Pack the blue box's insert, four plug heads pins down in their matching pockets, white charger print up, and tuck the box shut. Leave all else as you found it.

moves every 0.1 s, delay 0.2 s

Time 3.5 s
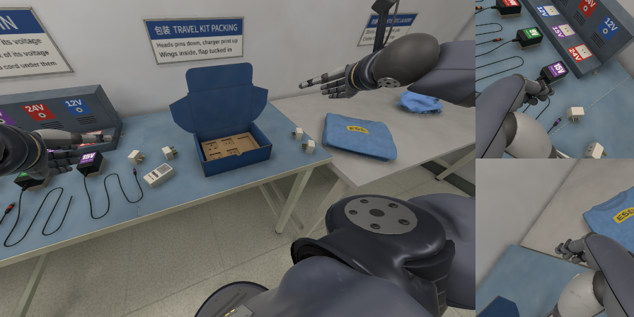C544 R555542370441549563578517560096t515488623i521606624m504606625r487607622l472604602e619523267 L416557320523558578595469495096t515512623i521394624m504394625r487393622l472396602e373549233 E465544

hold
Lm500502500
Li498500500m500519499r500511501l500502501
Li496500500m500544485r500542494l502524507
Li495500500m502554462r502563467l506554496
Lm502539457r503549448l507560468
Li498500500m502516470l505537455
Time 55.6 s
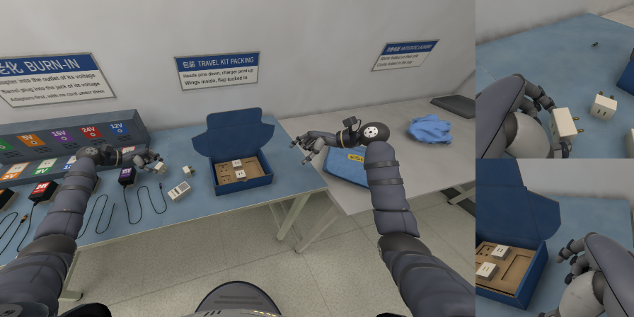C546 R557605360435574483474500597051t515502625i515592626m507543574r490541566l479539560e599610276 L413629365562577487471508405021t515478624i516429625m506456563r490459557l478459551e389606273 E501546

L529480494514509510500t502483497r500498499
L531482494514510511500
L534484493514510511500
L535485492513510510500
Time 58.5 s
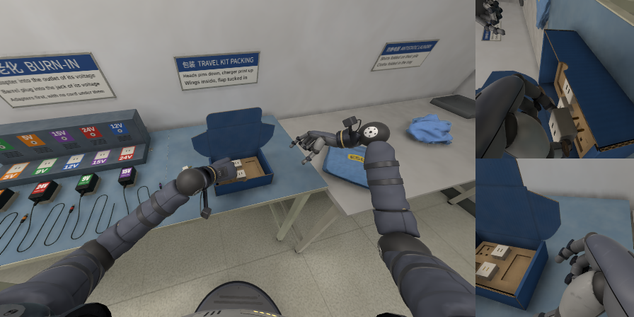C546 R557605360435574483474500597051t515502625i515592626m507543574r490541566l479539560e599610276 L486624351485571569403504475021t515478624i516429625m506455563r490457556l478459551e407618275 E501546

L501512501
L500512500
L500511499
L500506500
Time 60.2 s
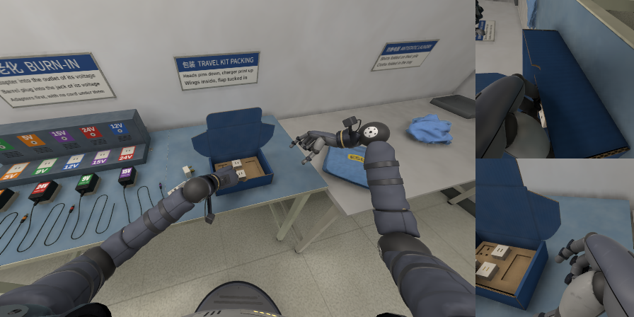C546 R557605360435574483474500597051t515502625i515592626m507543574r490541566l479539560e599610276 L487634352484571569403503475021t516478624i516429625m506455563r490457556l478459551e408620272 E501546

Lt500502500i501498500
Lt500503500i501497500
Lt500503500
Li500498500
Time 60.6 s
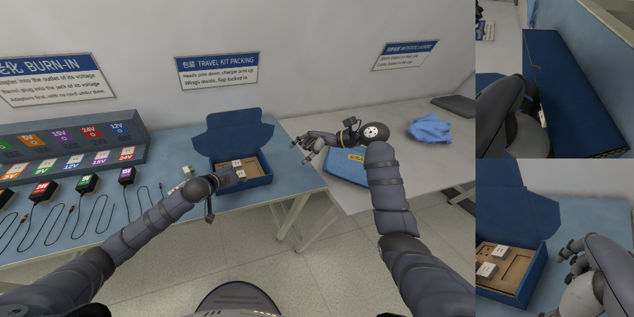C546 R557605360435574483474500597051t515502625i515592626m507543574r490541566l479539560e599610276 L487635352484571569403503475025t515480624i516426625m506455563r490457556l478459551e408620272 E501546

Lt500503500i500498500
hold
Lt500503500
L499499499
L499492499
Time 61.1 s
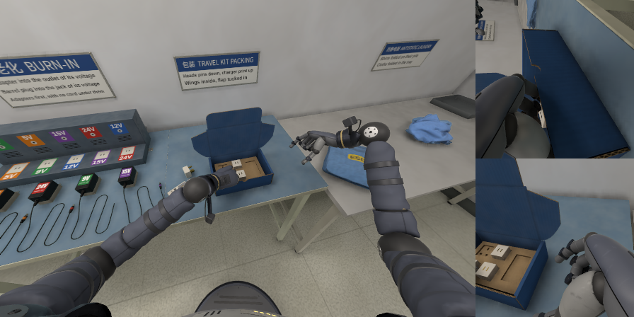C546 R557605360435574483474500597051t515502625i515592626m507543574r490541566l479539560e599610276 L487635352484571569403503474027t515482624i516424625m506455563r490457556l478459551e408620272 E501546

L499483500
L499472500t500503500i500501500e504496510
L500465500m500500501e505494514
L501465500t500499500m500501505r500501502l501502503
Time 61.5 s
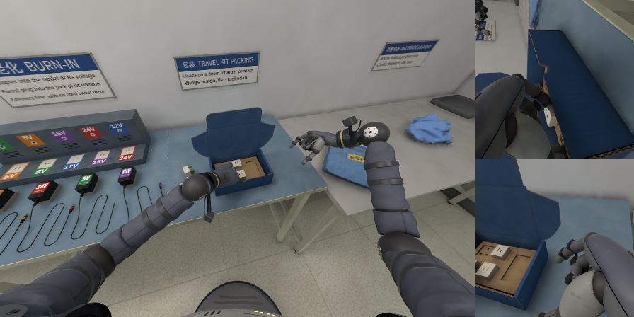C546 R557605360435574483474500597051t515502625i515592626m507543574r490541566l479539560e599610276 L487628352484571569403503474030t515484624i516424625m506455563r490457556l478459551e409619274 E501546

L500470500m500500506r500502506l501502505
L500482500i500499500m500500506r500502504l500501504
Lm500500505r500501506l500500502
Li499499500m500501505r500501505l500500502
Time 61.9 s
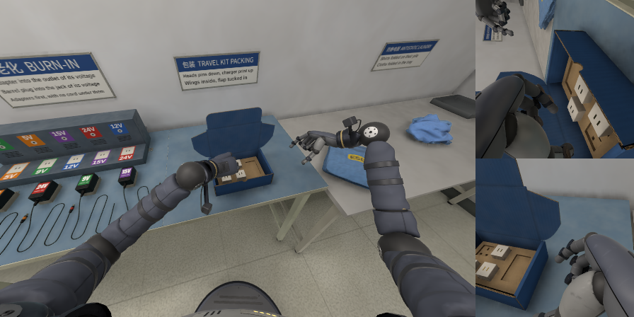C546 R557605360435574483474500597051t515502625i515592626m507543574r490541566l479539560e599610276 L487616351484571569403503475029t515484624i516424625m506455569r490459560l479461555e410616280 E501546

hold
L500500499500499500500t500504500i500495500r500500502l500500502
L497500497499498496500t500513500i500487500r500500501
L494501495498496492500t500515500i500485500l500500502
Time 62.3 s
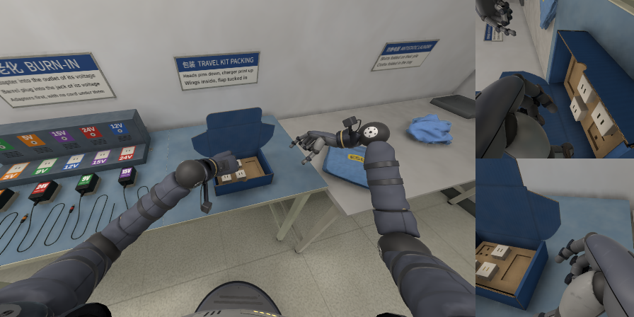C546 R557605360435574483474500597051t515502625i515592626m507543574r490541566l479539560e599610276 L487616351484571569403503474030t515484624i515422625m506457574r490460565l478461557e410617280 E501546

L489501493496493488500
L486501492495492486500l501500501
L485501492495491485500
L484502493495490484500
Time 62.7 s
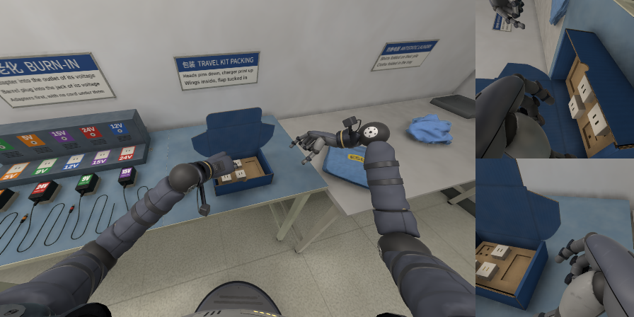C546 R557605360435574483474500597051t515502625i515592626m507543574r490541566l479539560e599610276 L484616349490576564408517465051t515499624i515408625m506457574r490460566l478461559e407619273 E501546

L484501494494490485500
L483501496494490485500
L482501498494489486500
L481501500494489486500
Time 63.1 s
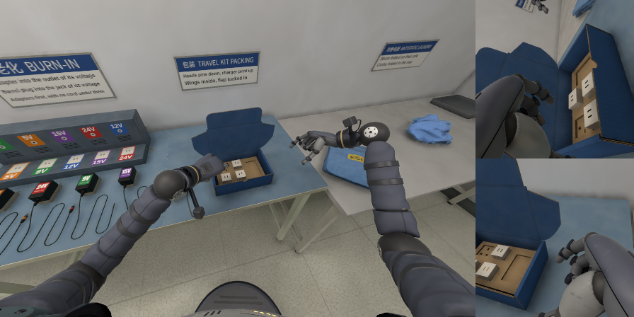C546 R557605360435574483474500597051t515502625i515592626m507543574r490541566l479539560e599610276 L477617346499583556420533450052t515499624i515408625m506457574r490460566l479461559e404622263 E501546

L481500501494489486500
L481501502494489487500
L481501502493488487500
L481501504493488487500
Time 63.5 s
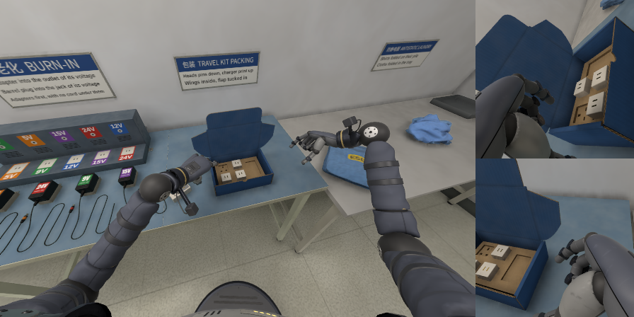C546 R557605360435574483474500597051t515502625i515592626m507543574r490541566l479539560e599610276 L469618346508587549437543435052t515499624i515408625m506457574r490460566l479461559e403624255 E501546

L481501505494488487500
L481501505494487488500
L481501506494487488500
L481501507494487488500
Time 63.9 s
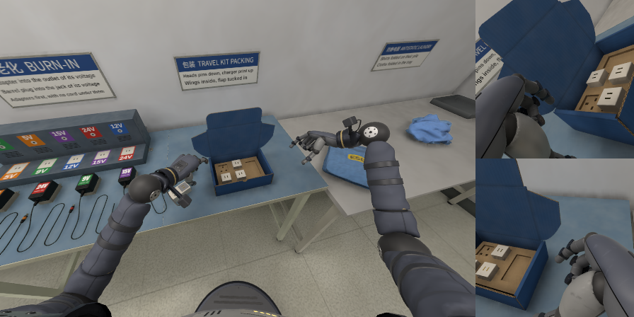C546 R557605360435574483474500597051t515502625i515592626m507543574r490541566l479539560e599610276 L461618347517589542459546421052t515499624i515408625m506457574r490460566l479461559e405626250 E501546

L481501507494487488500e514507494
L482501507494487487500e515508495
L482502507495487487500
L482502508495487488500
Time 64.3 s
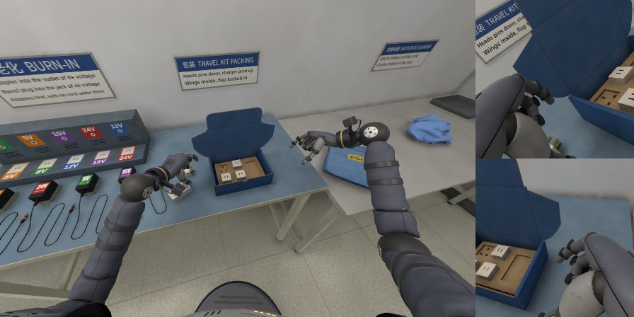C546 R557605360435574483474500597051t515502625i515592626m507543574r490541566l479539560e599610276 L454619350527588538484543411052t515499624i515408625m506457574r490460566l479461559e410629248 E501546

L482502508495487488500
L482502509495487487500
L482502509494488487500
L483502509494488487500
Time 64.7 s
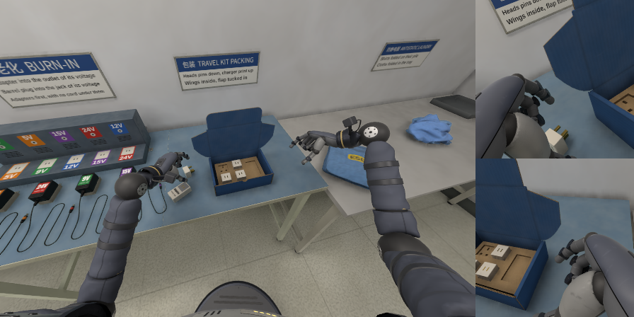C546 R557605360435574483474500597051t515502625i515592626m507543574r490541566l479539560e599610276 L446620354536585538509537408052t515499624i515408625m506457574r490460566l479461559e415631247 E501546

L484503509494488487500
L485504509495488487500
L485505509494488487500
L485505509494489487500
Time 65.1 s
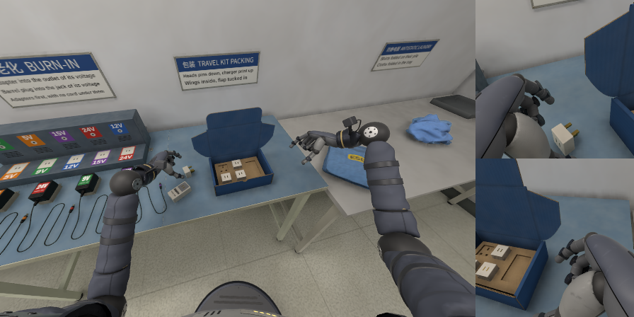C546 R557605360435574483474500597051t515502625i515592626m507543574r490541566l479539560e599610276 L440621358546580538531525408052t515499624i515408625m506457574r490460566l479461559e421632250 E501546

L486506510494489486500
L488508510494490487500e503499508
L493509508494492489500e496498505
L497509505495494492500e497499502
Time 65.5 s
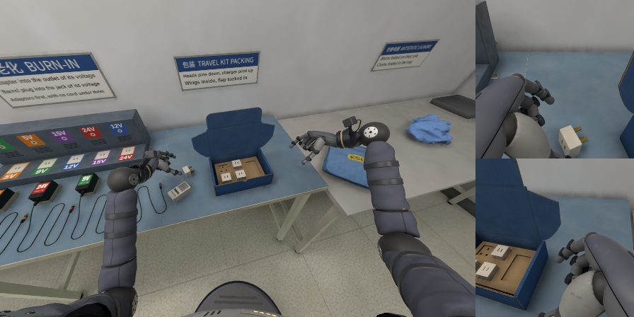C546 R557605360435574483474500597051t515502625i515592626m507543574r490541566l479539560e599610276 L434623362556573539549508413052t515499624i515408625m506457574r490460566l479461559e424633253 E501546

L499505502497496495500
hold
hold
L504512502t500496500i500505500
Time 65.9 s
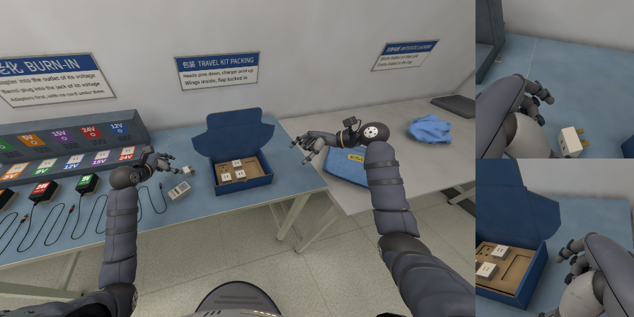C546 R557605360435574483474500597051t515502625i515592626m507543574r490541566l479539560e599610276 L433626363559571539555500416052t515499624i515408625m506457574r490460566l479461559e424632254 E501546

L508523505t500495500i500506500e500502493
L510527507t500495500i500506500e494500492
L509525506t500495500i500506500e497500494
L508520505t500495500i500506500
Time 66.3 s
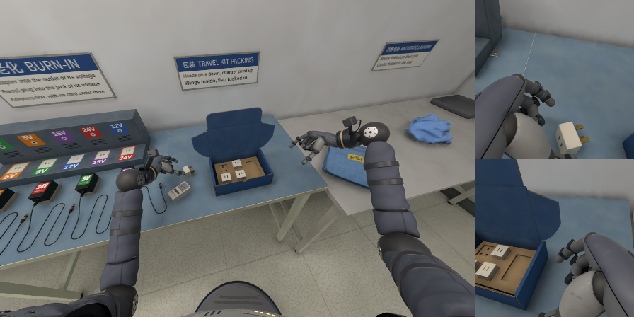C546 R557605360435574483474500597051t515502625i515592626m507543574r490541566l479539560e599610276 L436633365559571538555500416045t515495624i515413625m506457574r490460566l479461559e423633252 E501546

L506515504t500496500i500506500
L504508502t500496500i500505500
Lt500496500i500505500
Lt500496500i500505500
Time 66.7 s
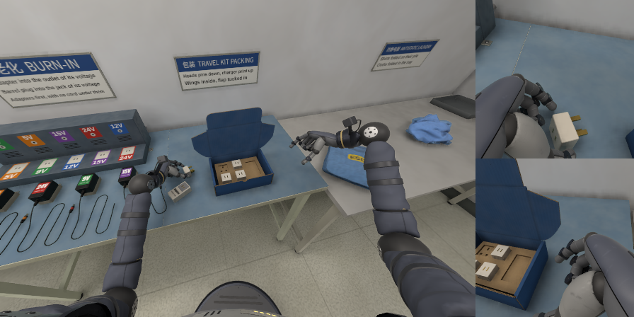C546 R557605360435574483474500597051t515502625i515592626m507543574r490541566l479539560e599610276 L439640367559571538555500416036t515490624i515421625m506457574r490460566l479461559e425633251 E501546

Lt500496500i500505500
Lt500496500i500505500
Lt500496500i500505500
Lt500496500i500504500
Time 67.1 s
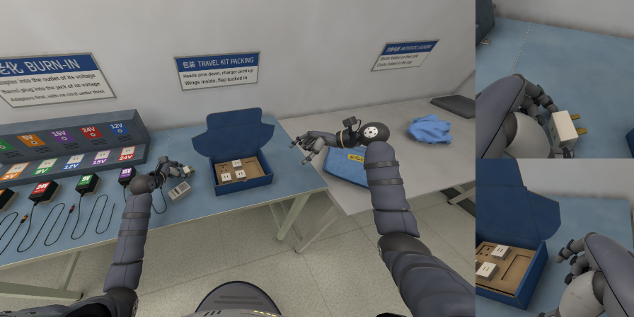C546 R557605360435574483474500597051t515502625i515592626m507543574r490541566l479539560e599610276 L439640367559571539555500416028t515485624i515427625m506457574r490460566l479461559e425633251 E501546

Lt500495500i500505500
Lt500499500i500505500
Lt500496499i500504499
L500498500t501489498i501510497m500500498r500500498l500500498
L501492499501502503500t501482497i502515496m500500497r500500497
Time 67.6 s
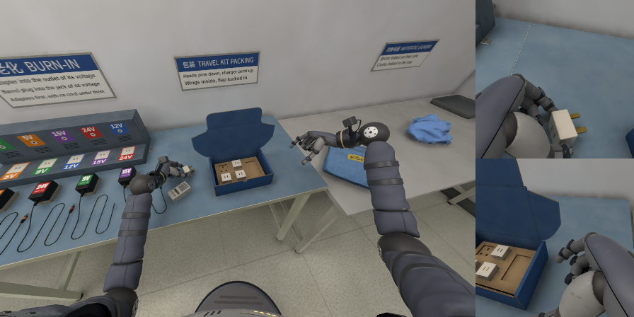C546 R557605360435574483474500597051t515502625i515592626m507543574r490541566l479539560e599610276 L439640367559571539555500416024t515483624i515431626m506457574r490460566l479461559e425633251 E501546

L502484498503504506500t501482497i502515496m500500497r500500497l501500497
L505481495505507509500t501482497i502516496m500500497r500500497
L507482493507509512500m500500497r500500497l501499498
L509484492507511514500i502517495m500500497r500500497l500500498
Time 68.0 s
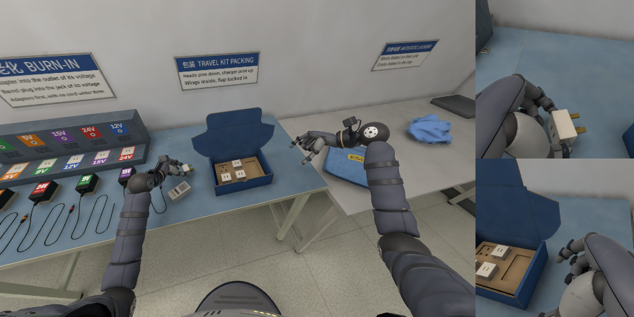C546 R557605360435574483474500597051t515502625i515592626m507543574r490541566l479539560e599610276 L440635366556574538550507413022t515480624i515431625m506456570r490460562l479461556e422633251 E501546

L511484491507511515500m500500497r500500497l500500498
L512484491506512514500
L512484491506512514500m500500497r500499497l500499498
L512484491506512514500
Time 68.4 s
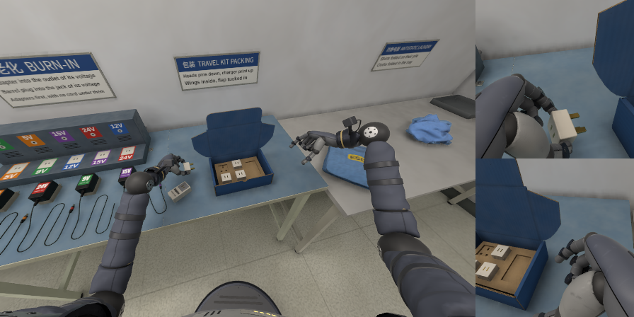C546 R557605360435574483474500597051t515502625i515592626m507543574r490541566l479539560e599610276 L444628362545581538531525408022t515480624i515431625m506456567r490460559l479460554e416631250 E501546

L514485491506513514500
L514485492505513513500i503517496m500499498r499499499l500499499
L514486492505513513500
L515486492505513513500
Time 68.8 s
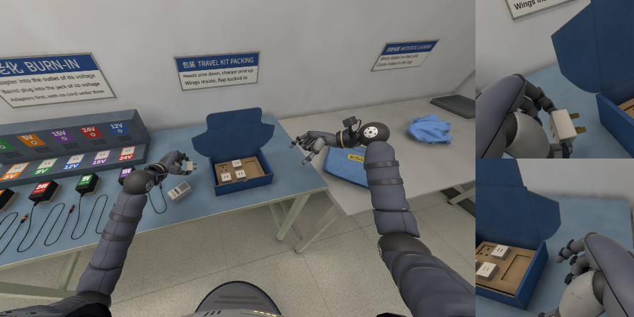C546 R557605360435574483474500597051t515502625i515592626m507543574r490541566l479539560e599610276 L449622358535586538508537408022t515480624i515431625m506456564r490459557l479459552e409628251 E501546

L517486492506514513500r500498499l500500499
L518486492506514513500
L518487493506513513500
L518488495506513513500
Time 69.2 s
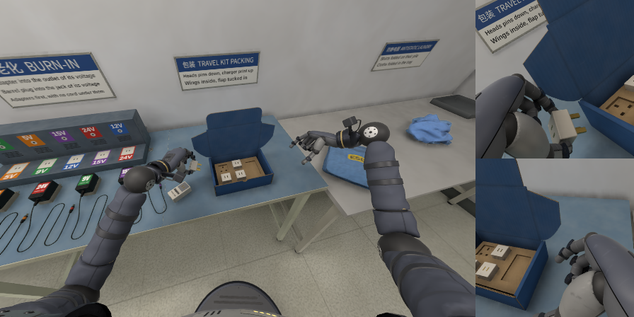C546 R557605360435574483474500597051t515502625i515592626m507543574r490541566l479539560e599610276 L456616355525589539481544412022t515480624i515431625m506455563r490457556l478458551e402624255 E501546

L519489496506513513500
L520491497506513513500
L521492499506513512500
L522494501506513513500
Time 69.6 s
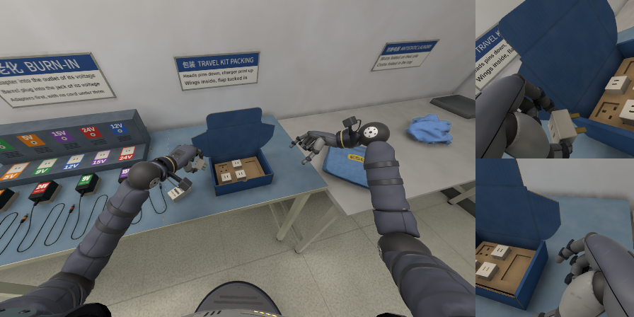C546 R557605360435574483474500597051t515502625i515592626m507543574r490541566l479539560e599610276 L463612353515589543456545422022t515480624i515431625m506455563r490457556l478458551e399620262 E501546

L521497503506513513500
L520500506506512513500
L519503508507512514500
L518505509507512514500
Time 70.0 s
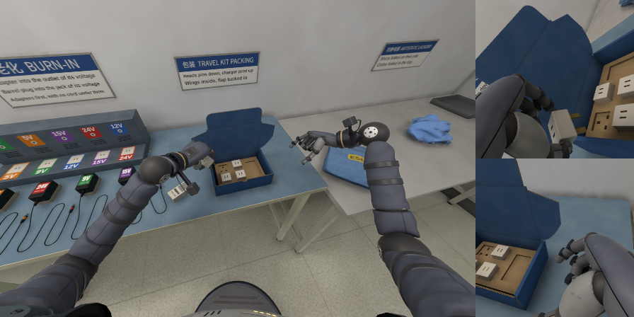C546 R557605360435574483474500597051t515502625i515592626m507543574r490541566l479539560e599610276 L472610355506587549434541436022t515480624i515431625m506455563r490457556l478458551e400616271 E501546

L515507511506511514500
L513509511506511515500
L512511511506511515500
L511512511506510515500
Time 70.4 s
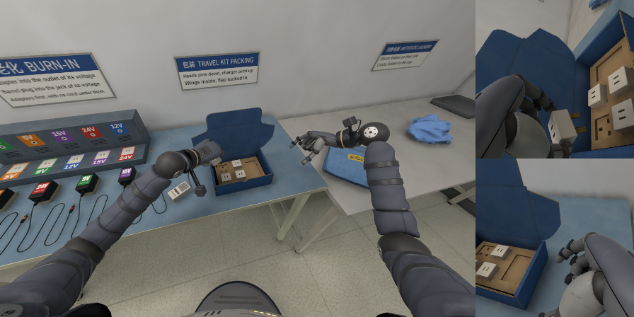C546 R557605360435574483474500597051t515502625i515592626m507543574r490541566l479539560e599610276 L479613360496582557417529453022t515480624i515431625m506455563r490457556l478458551e402612278 E501546

L509512511506510515500
L507513510505509515500
L505514509504508515500
L504514506503507512500t503482496
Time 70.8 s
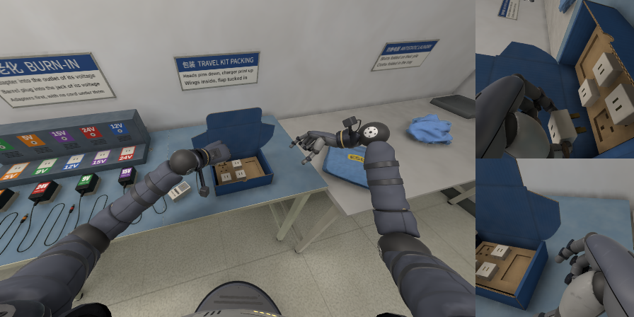C546 R557605360435574483474500597051t515502625i515592626m507543574r490541566l479539560e599610276 L482618365487575565406513467022t515480624i515431625m506455563r490457556l478458551e404609284 E501546

L502513503502505508500
L501508500
L500502499
Lt500483496
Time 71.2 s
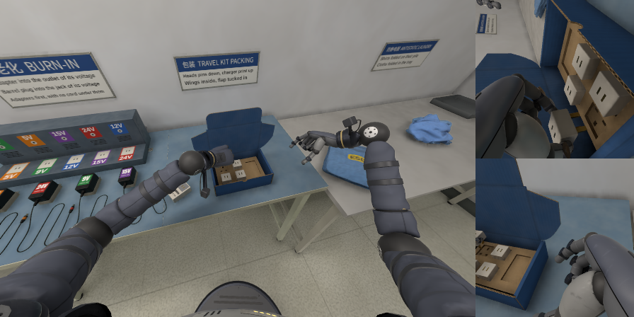C546 R557605360435574483474500597051t515502625i515592626m507543574r490541566l479539560e599610276 L483624367483571568403501475022t516480624i515431625m506455563r490457556l478458551e405608286 E501546

hold
L500501500
L501507501500501501500
L502514502500502502500
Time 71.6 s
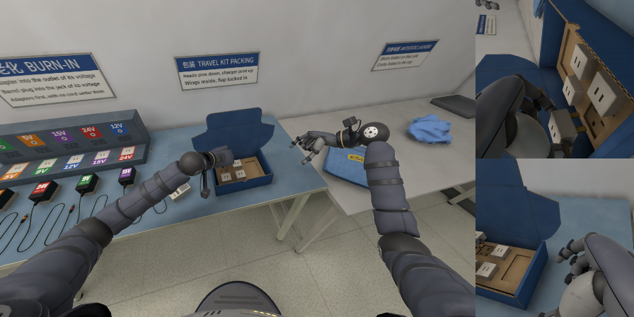C546 R557605360435574483474500597051t515502625i515592626m507543574r490541566l479539560e599610276 L483624367483571568403501475022t516480624i515431625m506455563r490457556l478458551e405608286 E501546

L502517501
L501516500500501500500
L500510499500501500500
hold
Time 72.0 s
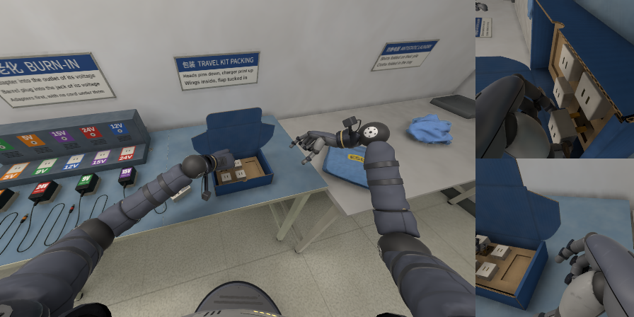C546 R557605360435574483474500597051t515502625i515592626m507543574r490541566l479539560e599610276 L484630367483571569403500477022t516480624i515431625m506455563r490457556l478458551e405610285 E501546

hold
hold
L500504500500499499500
L500508500
L500510500
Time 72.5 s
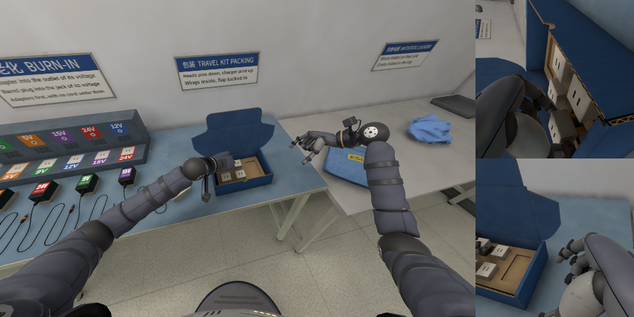C546 R557605360435574483474500597051t515502625i515592626m507543574r490541566l479539560e599610276 L484632367483571569403500477022t516480624i515431625m506455563r490457556l478458551e405610284 E501546

L500509500
hold
hold
hold
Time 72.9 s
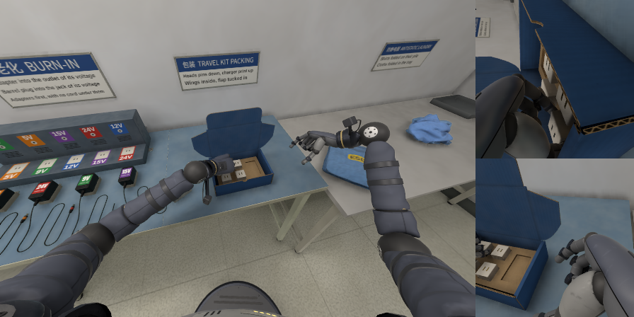C546 R557605360435574483474500597051t515502625i515592626m507543574r490541566l479539560e599610276 L484635367483571569403500476022t516480624i515431625m506455563r490457556l478458551e405612283 E501546

hold
Lt500487498i501513497
L500500500t500496499i500504499
Lt500501500i500499500
Lt500502500i500498500
Lt500503500i500497500
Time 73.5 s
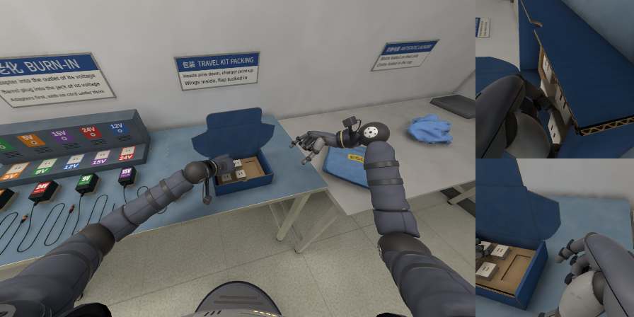C546 R557605360435574483474500597051t515502625i515592626m507543574r490541566l479539560e599610276 L484635367483571569403500476023t516481624i515430625m506455563r490457556l478458551e405611283 E501546

Lt500503500i500497500
Li501496500m500500501r500501501l500500501
Lt500501500m500501502r500501502
Li500498500
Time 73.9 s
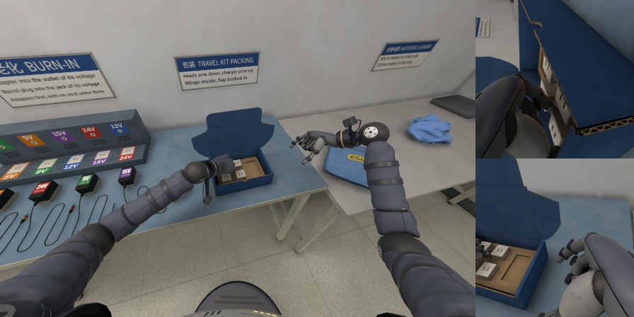C546 R557605360435574483474500597051t515502625i515592626m507543574r490541566l479539560e599610276 L484635367483571569403500476028t516484624i515427626m506455563r490457556l478458551e405612283 E501546

Lm500500501l500501501
L499498500i500499500
L499491500t500501500
L500483500l501500500
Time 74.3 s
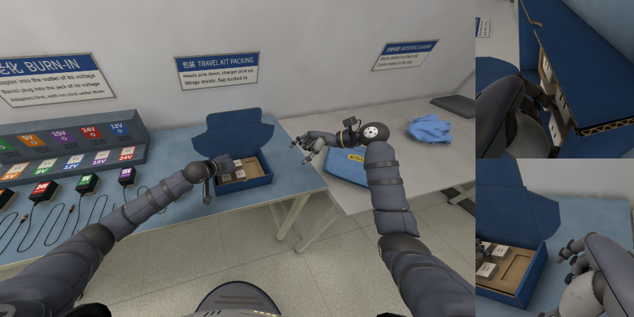C546 R557605360435574483474500597051t515502625i515592626m507543574r490541566l479539560e599610276 L484635367483571569403500476029t516484624i515425626m506456565r490458558l478459552e406612283 E501546

L500473500m500500501
L500467499t500498500m500501505r500501504l501500502
L500466500m500500506l501502503
L500471500i499500500m500500506l500501505
